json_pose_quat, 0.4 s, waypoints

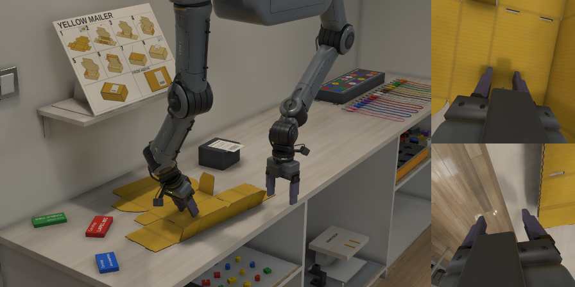R 78 -166 64, 0 0 -100, 100 0 0, 80. L 288 40 20, 0 -47 -88, -100 0 0, 46. Base. Camera -1129 1363 969, 65 -67 -35, -72 -70 -1
{"right": {"position": [0.078, -0.166, 0.064], "rotation": [0.001, 0.707, 0.707, 0.002], "gripper": 0.080}, "left": {"position": [0.288, 0.040, 0.020], "rotation": [0.170, 0.686, -0.686, 0.172], "gripper": 0.046}, "base": [0.000, 0.000, 0.000]}

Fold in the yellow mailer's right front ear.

{"right": {"position": [0.128, -0.172, 0.027]}, "left": {"position": [0.284, 0.039, 0.014], "rotation": [0.170, 0.686, -0.686, 0.171], "gripper": 0.047}}
